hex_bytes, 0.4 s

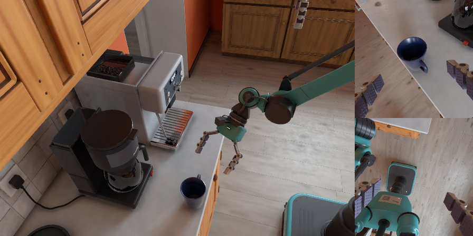R 353 446 844, 0 100 0, 31 0 95, 116. L 58 804 551, -54 66 -53, -70 0 71, 116. Camera 952, -5 72 69, 100 7 0

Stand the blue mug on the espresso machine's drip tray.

7F47FB7FC8008008000007E17F98408288227F1000
